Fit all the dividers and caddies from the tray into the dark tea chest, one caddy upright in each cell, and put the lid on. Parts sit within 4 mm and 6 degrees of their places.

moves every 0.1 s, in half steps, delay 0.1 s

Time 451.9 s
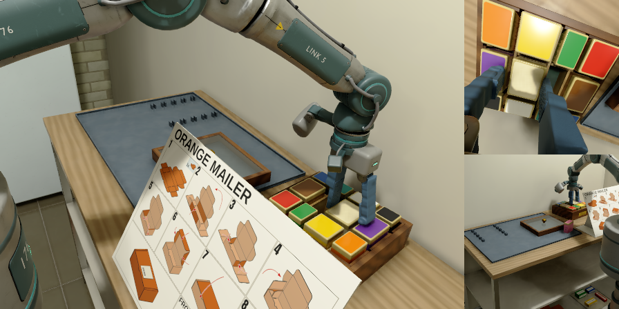C531 R562622406501600500436500576063e480515382

hold
R495478502
R489458506500500500482
R461450521500502500500
R431458537500508500500
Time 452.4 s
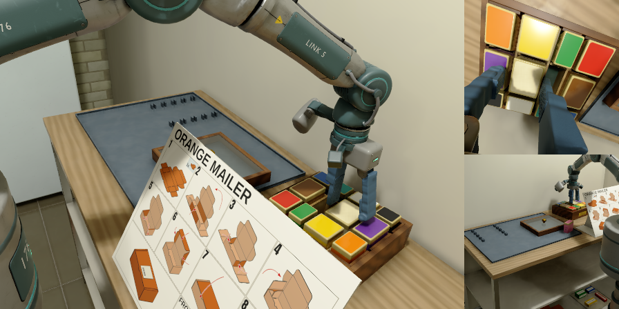C531 R561618407501600500436500576063e479512382

R406472550500524500500
R397484553500542500500
R392494549500556500500
R391494544500564500500
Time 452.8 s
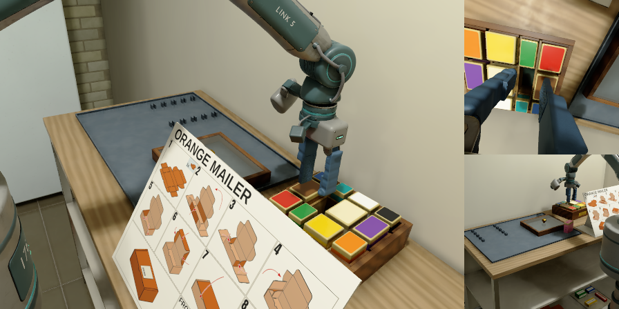C531 R545613416501600500449500586045e469497387

R388494537502568501500
R388494532502570501500
R386494525501570503500
R386494521499570502500
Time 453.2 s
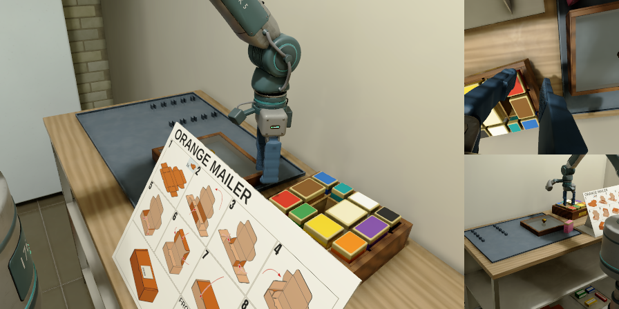C531 R522612424502600500494500600045e458485391

R384494514500570500500
R382494508500568500500
R384494503501560503500
R390496499501548503500
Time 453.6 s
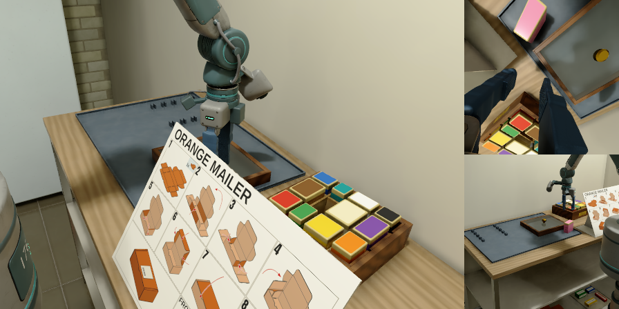C531 R499612428502600500543499590045e447475394

R405502496501528503500
R422510494499512502500
R452518496
R476520497
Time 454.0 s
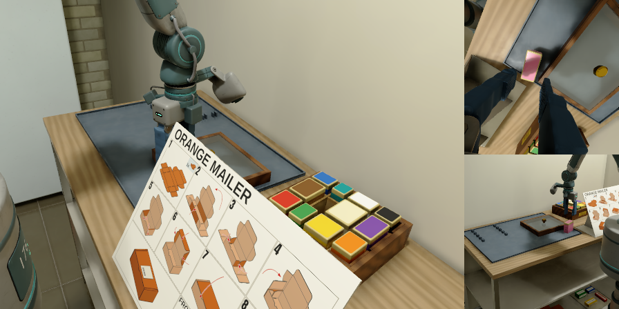C531 R479613428501600500563499578045e438469395

R490512498
hold
hold
R499498497
